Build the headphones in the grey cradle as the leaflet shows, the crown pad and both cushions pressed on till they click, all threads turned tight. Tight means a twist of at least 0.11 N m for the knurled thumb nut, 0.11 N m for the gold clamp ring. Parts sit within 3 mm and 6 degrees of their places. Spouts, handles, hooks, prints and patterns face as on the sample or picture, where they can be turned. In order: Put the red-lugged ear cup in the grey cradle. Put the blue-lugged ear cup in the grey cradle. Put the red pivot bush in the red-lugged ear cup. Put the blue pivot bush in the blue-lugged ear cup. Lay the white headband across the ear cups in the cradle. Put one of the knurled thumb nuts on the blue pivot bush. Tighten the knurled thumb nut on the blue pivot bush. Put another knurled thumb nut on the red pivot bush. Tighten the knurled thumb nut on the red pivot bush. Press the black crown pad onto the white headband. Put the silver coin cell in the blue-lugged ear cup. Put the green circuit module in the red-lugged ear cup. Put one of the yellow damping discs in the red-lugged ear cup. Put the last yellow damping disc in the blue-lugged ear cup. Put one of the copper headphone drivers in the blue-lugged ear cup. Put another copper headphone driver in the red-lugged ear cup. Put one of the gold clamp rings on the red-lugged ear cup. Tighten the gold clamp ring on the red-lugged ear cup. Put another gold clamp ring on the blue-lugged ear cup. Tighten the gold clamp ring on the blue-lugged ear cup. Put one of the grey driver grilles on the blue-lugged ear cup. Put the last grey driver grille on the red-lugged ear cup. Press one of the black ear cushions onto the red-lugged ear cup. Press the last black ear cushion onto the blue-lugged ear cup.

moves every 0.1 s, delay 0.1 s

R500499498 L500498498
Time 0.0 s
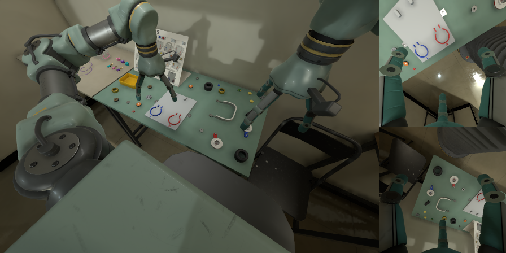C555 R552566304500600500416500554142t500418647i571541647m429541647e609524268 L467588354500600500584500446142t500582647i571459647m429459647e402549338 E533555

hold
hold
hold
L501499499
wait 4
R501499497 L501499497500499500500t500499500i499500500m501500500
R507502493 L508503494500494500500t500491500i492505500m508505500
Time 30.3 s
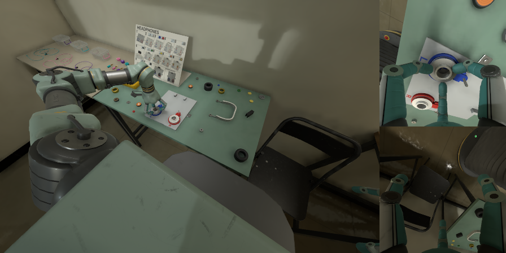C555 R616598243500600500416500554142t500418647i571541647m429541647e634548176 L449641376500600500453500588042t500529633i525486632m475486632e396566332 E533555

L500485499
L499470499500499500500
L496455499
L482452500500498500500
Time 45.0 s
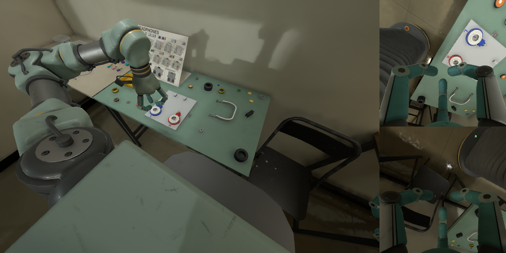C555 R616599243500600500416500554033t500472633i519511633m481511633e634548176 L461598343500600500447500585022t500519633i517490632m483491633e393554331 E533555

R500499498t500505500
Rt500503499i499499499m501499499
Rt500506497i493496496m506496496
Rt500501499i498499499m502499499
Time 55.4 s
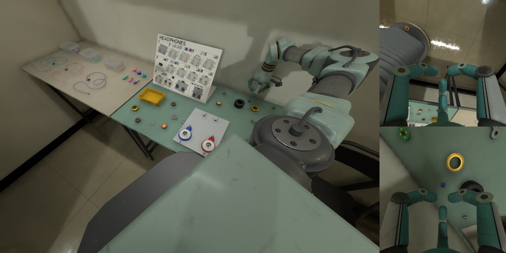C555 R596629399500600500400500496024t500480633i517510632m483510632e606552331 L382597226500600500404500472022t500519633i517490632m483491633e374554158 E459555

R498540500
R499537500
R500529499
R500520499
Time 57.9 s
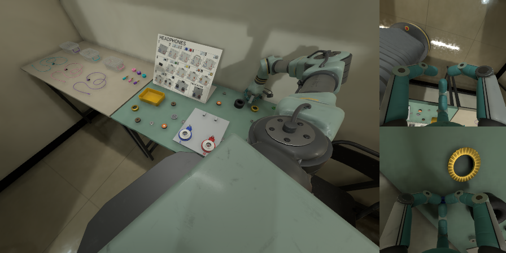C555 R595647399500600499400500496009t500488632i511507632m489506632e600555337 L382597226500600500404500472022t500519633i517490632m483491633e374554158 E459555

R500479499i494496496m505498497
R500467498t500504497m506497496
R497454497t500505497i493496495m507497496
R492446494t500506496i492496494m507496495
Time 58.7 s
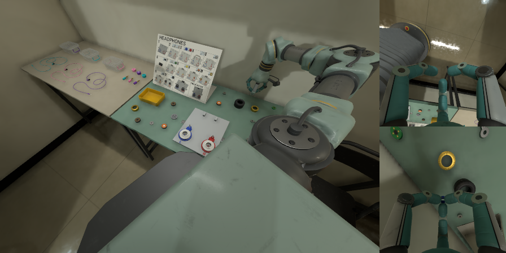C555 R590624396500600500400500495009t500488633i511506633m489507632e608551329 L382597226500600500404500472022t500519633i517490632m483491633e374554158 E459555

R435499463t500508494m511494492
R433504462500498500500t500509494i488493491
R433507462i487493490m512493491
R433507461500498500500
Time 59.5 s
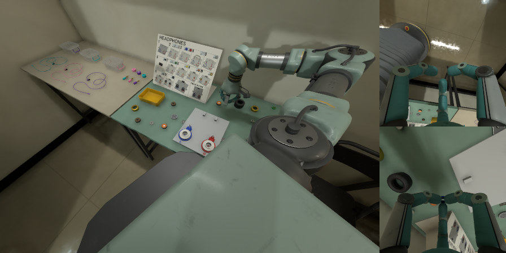C555 R546625372501600500400501491009t500488633i511506633m489507632e604552334 L382597226500600500404500472022t500519633i517490632m483491633e374554158 E459555

R433507462500499500500e458509535 Le499500501
R434507463500498500500e453510536
R435506464e446509536
R439507465e446513532
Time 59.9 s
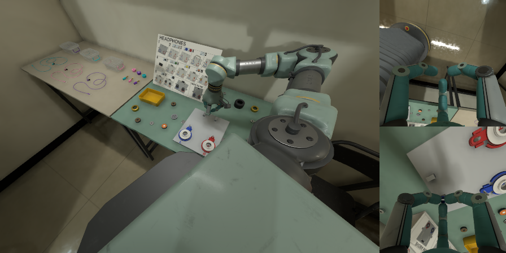C555 R523628359501600500401501489009t500488633i511506633m489507632e591555345 L382597226500600500404500472022t500519633i517490632m483491633e374554158 E459555

R449505470500499501500e450512525
R460504476e457508519
R473503483500499501500e470507512 Le499500501
R482501489e479505508
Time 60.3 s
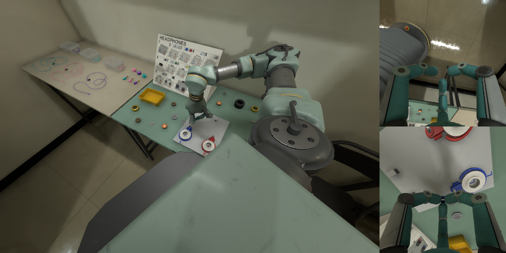C555 R505630349501600500401501488009t500488633i511506633m489507632e574559354 L382597226500600500404500472022t500519633i517490632m483491633e375554158 E459555

R491500494
hold
hold
hold
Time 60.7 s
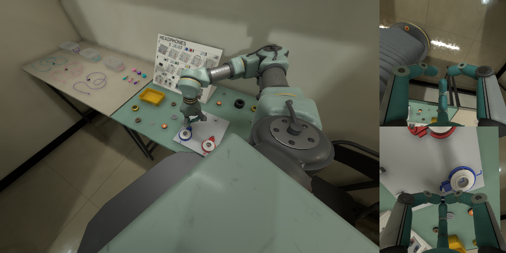C555 R500631346500600500401500487009t500488633i511506633m489507632e569560357 L382597226500600500404500472022t500519633i517490632m483491633e375554158 E459555

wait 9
R501499500
R502499500
hold
hold
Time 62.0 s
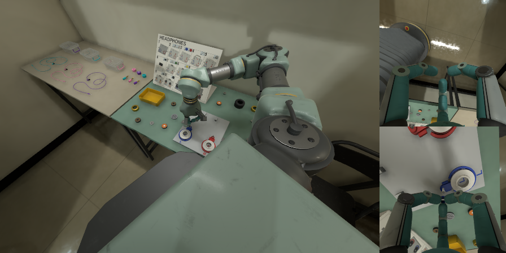C555 R500631346500600500401500487009t500488633i511506633m489507632e569560356 L382597226500600500404500472022t500519633i517490632m483491633e375554158 E459555

hold
R500507499
R500514499
R500516499
R500513499
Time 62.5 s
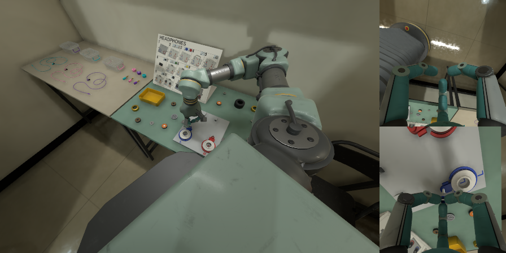C555 R500633346500600500401500487009t500488633i511506633m489507632e569561356 L382597226500600500404500472022t500519633i517490632m483491633e375554158 E459555

R500508500
R501506500
R501505500
R501505499
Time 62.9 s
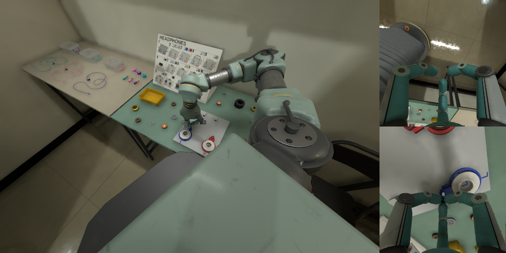C555 R500637346500600500401500487009t500488633i511506633m489507632e568563356 L382597226500600500404500472022t500519633i517490632m483491633e375554158 E459555

R501506499
R501508499
R501510499
R500510499
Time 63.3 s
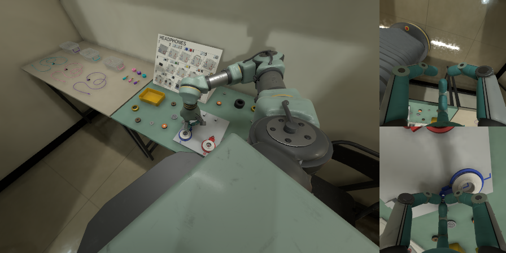C555 R500639346500600500401500487009t500488633i511506633m489507632e568564356 L382597226500600500404500472022t500519633i517490632m483491633e375554158 E459555

R500507500
hold
hold
hold
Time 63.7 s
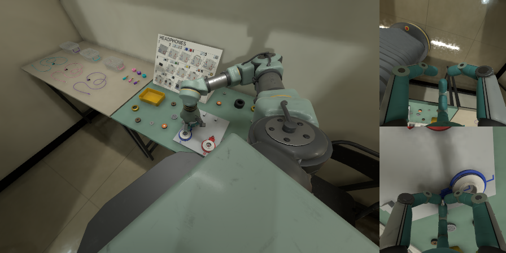C555 R500641346500600500401500487009t500488633i511506633m489506632e568566356 L382597226500600500404500472022t500519633i517490632m483491633e375554158 E459555

R501499500500500500500i484492487m515490488
hold
hold
hold
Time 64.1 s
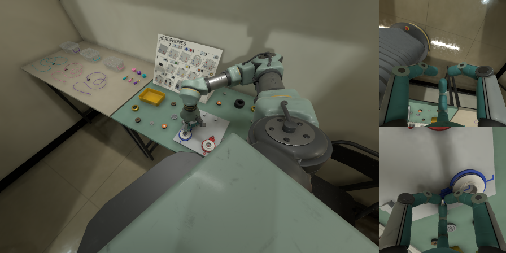C555 R500641346499600499401499487009t500488633i511506633m489506633e568565356 L382597226500600500404500472022t500519633i517490632m483491633e375554158 E459555

R501499499500500500500
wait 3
Ri484493488m514491488
Rt500506496i492496495m507495495
Rt500499500i500499500m501500500
Rt500498500i501501500m499501500
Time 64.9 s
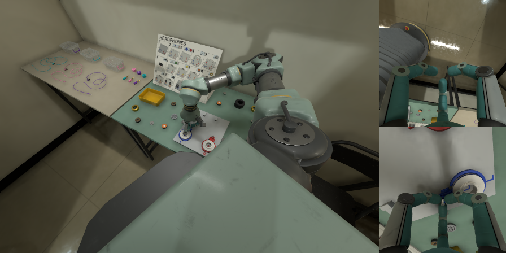C555 R500641346500600499401499487009t500488633i511506633m489506633e568565356 L382597226500600500404500472022t500519633i517490632m483491633e375554158 E459555

Rt500497500i503502500m497502500
Rt500496500i504503500m496502500
Rt500494500i505503500m495503500
Ri505503500m496502500
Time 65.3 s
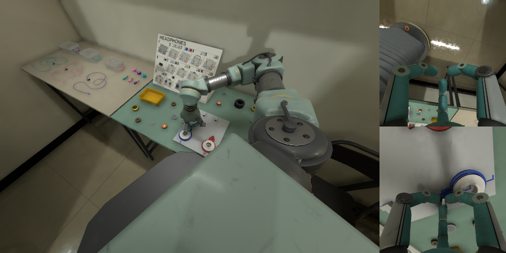C555 R500641346500600499401499487014t500485633i513507633m487508633e568565356 L382597226500600500404500472022t500519633i517490632m483491633e375554158 E459555

hold
Ri501501500
hold
hold
R501490500501500499500t500496500i504503500m496502500
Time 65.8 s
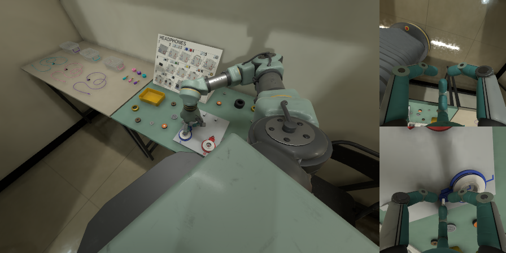C555 R500641346500600499401499487023t500480633i517510632m483510633e568565356 L382597226500600500404500472022t500519633i517490632m483491633e375554158 E459555

R501480501t500494500i507504500m494503500
R502463505501501500500i505503500
R506450509501503500500
R517443510500505500500
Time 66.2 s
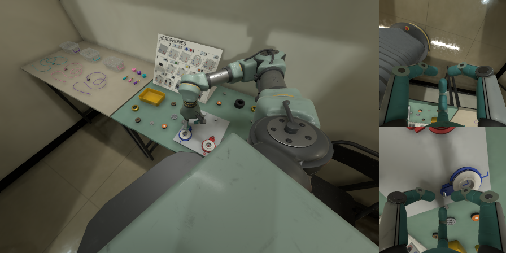C555 R500634347500600500401500487035t500475633i522513632m478512633e568563356 L382597226500600500404500472022t500519633i517490632m483491633e375554157 E459555

R531445509500506500500
R550460505500507500500
R566476501500508500500
R577491498500510500500
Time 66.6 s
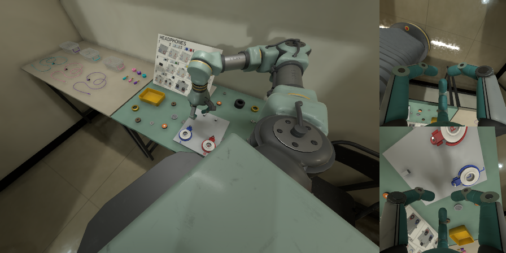C555 R512617350500600500400500495036t500474633i522513632m478513633e579555352 L382597226500600500404500472022t500519633i517490632m483491633e375554157 E459555

R581498496500510500500
R581502494500511500500
R580503491500511499500e560491434
R579504489500511499500e552492430
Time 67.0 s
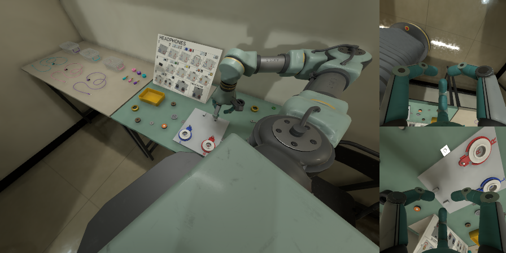C555 R538617349499600500400499507036t500474633i522513632m478513633e603551334 L382597226500600500404500472022t500519633i517490632m483491633e374554158 E459555

R579504487500511499500e547493425
R579503485500511500500e539492423
R579503484500512500500
R579503482500511500500
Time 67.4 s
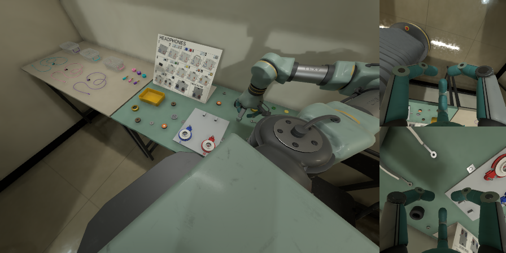C555 R565618345500600500402500520036t500474633i522513632m478513633e621549309 L382597226500600500404500472022t500519633i517490632m483491633e374554158 E459555

R578504481500511499500
R577503480500510499500e511492435
R573503479500510499500
R563502480500509500500
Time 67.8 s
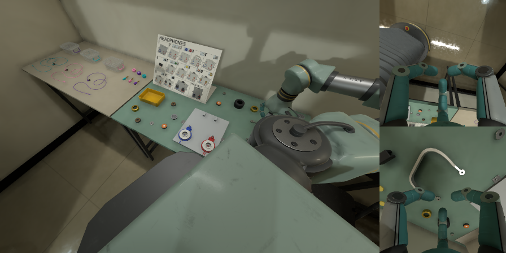C555 R591620339500600500405500532036t500474633i522513632m478513633e628545284 L382597226500600500404500472022t500519633i517490632m483491633e374554158 E459555

R550501481500508500500
R534501483500506500500
R522501484500504499500
R511500489
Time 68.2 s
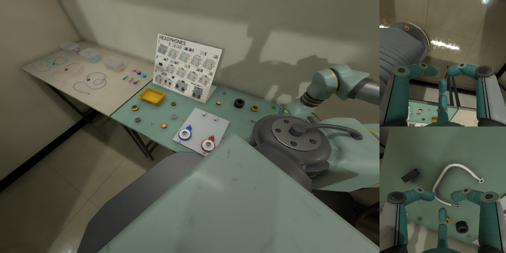C555 R608620333500600500409500541036t500474633i522513632m478513633e628543270 L382597226500600500404500472022t500519633i517490632m483491633e374554159 E459555

hold
hold
hold
hold
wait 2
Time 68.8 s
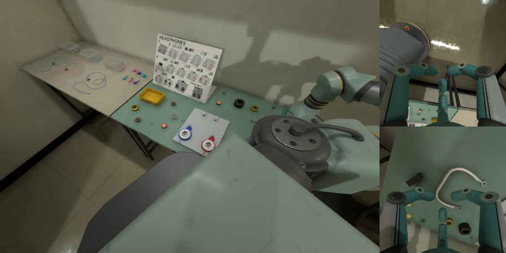C555 R610620331500600500409500541036t500474633i522513632m478513633e628542266 L382597226500600500404500472022t500519633i517490632m483491633e374554158 E459555

R500506500500500501500
R500515500
R499528501500501501500
R499537501e502525506
R498541501
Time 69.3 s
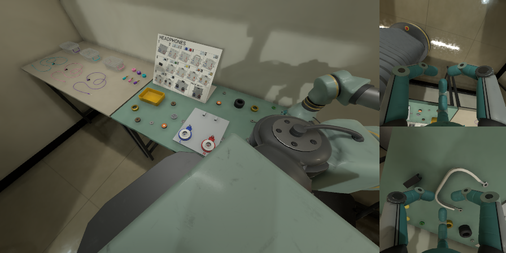C555 R610625332500600500409500542036t500474633i522513632m478513633e628544267 L382597226500600500404500472022t500519633i517490632m483491633e374554159 E459555

R498540501
R499534500
R499528500
R500521499
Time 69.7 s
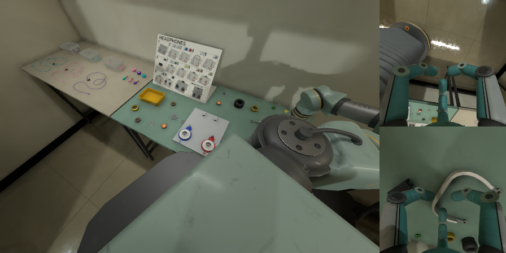C555 R609639332499600500409500542036t500474633i522513632m478513633e629553270 L382597226500600500404500472022t500519633i517490632m483491633e374554158 E459555

R500516499
R501510499
hold
hold
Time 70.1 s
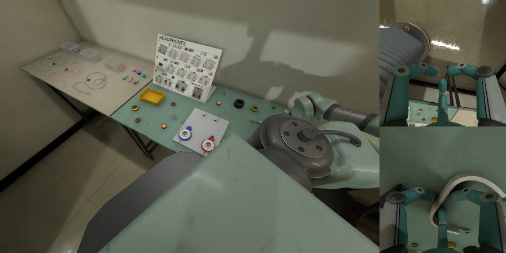C555 R609646332499600500409500542036t500474633i522513632m478513633e628557272 L382597226500600500404500472022t500519633i517490632m483491633e374554158 E459555

hold
Rt500506500i497498500m504498500
Ri496497500m505497500
Rt500506500
Rt500504500i496498500m505497500
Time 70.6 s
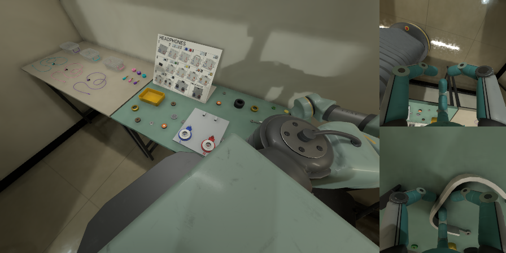C555 R609646332500600500409500542029t500479633i520512633m480511633e628557272 L382597226500600500404500472022t500519633i517490632m483491633e374554158 E459555

Ri496498500m505497500
Rt500503500i496498500m505497500
Rt500504500i496498500m505497500
Rt500504500i496498500m505497500
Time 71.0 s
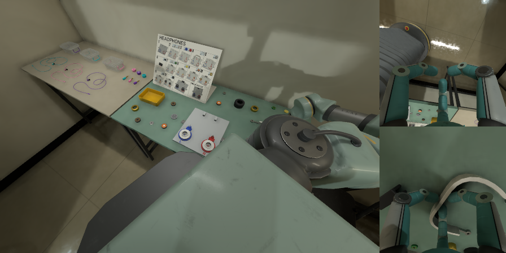C555 R609646332500600500409500542019t500483633i516509633m486508633e628557272 L382597226500600500404500472022t500519633i517490632m483491633e374554158 E459555

Rt500504500i496498500m505497500
Rt500500499i496497500m503499499
Ri496497500m500500499
Rt500499499i496497500
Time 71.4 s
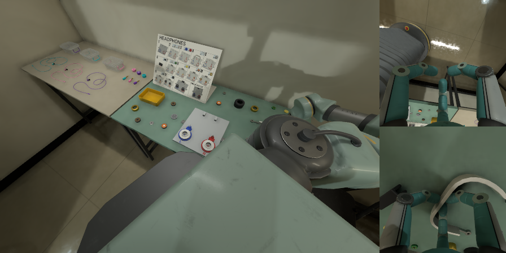C555 R609646332500600500409500542011t500486633i512507633m490506634e628557272 L382597226500600500404500472022t500519633i517490632m483491633e374554158 E459555

Ri495497500
Ri499500500m500499500
Rt500507496i493496493m508495494
Rt500513492i487492487m515491488
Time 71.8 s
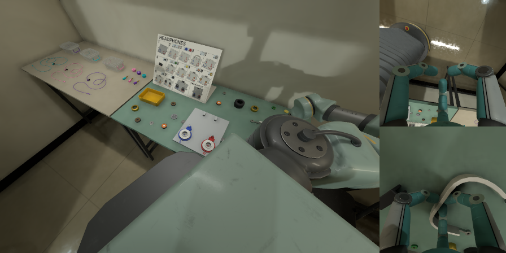C555 R609646332500600500409500542009t500484633i508505634m489506633e628557272 L382597226500600500404500472022t500519633i517490632m483491633e374554158 E459555

Rt500516489i482488482m519489483
Ri484489484
Ri483488484m516489485
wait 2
R500495499t500515489
R500489499
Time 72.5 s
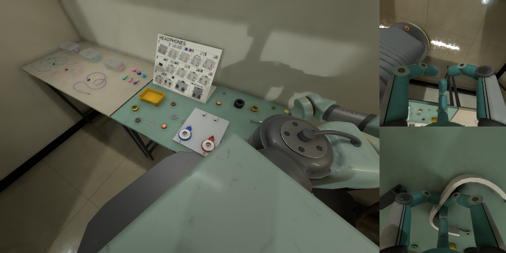C555 R609646332499600500409500542003t500486632i505505631m494505631e628557272 L382597226500600500404500472022t500519633i517490632m483491633e374554158 E459555

R500478499m516489484
R500468500e501484493
R498455501500494500500e500476494 Le500499500
R493447503500488500500
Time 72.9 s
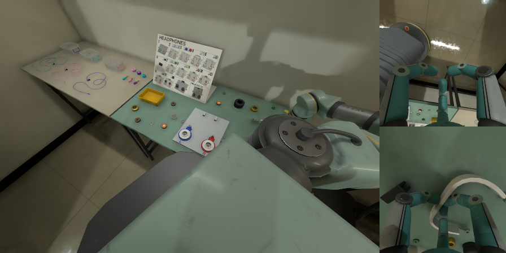C555 R609640332500600500409500542003t500486632i505505631m494505631e629554270 L382597226500600500404500472022t500519633i517490632m483491633e374554158 E459555

R479448508500480500500
R464456514500476500500
R448473521500471500500
R439488525500469500500
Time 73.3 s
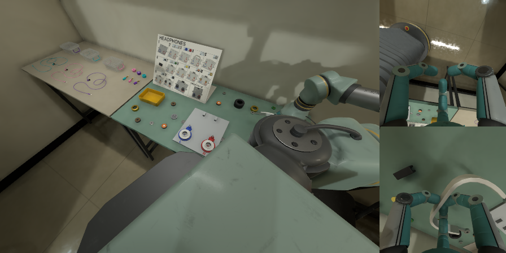C555 R603624335500600500403500525003t500486632i505505631m494505631e628544273 L382597226500600500404500472022t500519633i517490632m483491633e374554159 E459555

R433500527500466501500e491505564
R431505528500465501500e487510569
R430507528501464501500e480512573
R430507528501463500500e473512576
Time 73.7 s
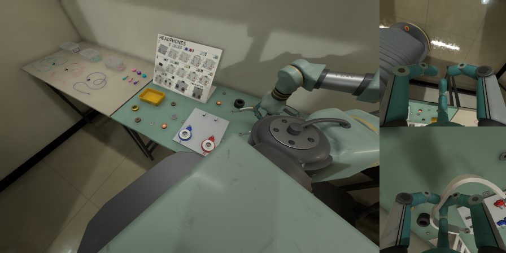C555 R581622343500600500401500486003t500486632i505505631m494505631e626543293 L382597226500600500404500472022t500519633i517490632m483491633e374554158 E459555

R430508527501464500500
R431507527500464500500
R433507526500466501500
R436507526500468501500
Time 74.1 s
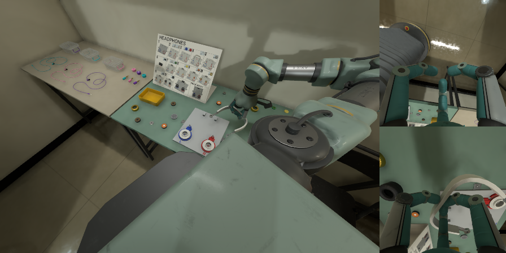C555 R557624353500600500416500446003t500486632i505505631m494505631e616547318 L382597226500600500404500472022t500519633i517490632m483491633e374554158 E459555

R446506521500471501500
R457504516501474500500
R471502511501480500500
R482500506501486500500
